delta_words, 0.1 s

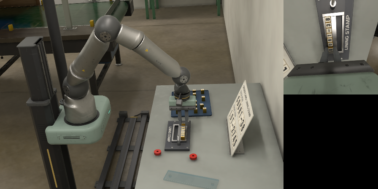R 96 931 1498, 0 100 0, -99 0 13, 15. Base. Camera 977, -4 46 89, 100 9 0

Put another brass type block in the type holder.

R left 1 down 7 near 1 tipaway 0 close 15 B500500500
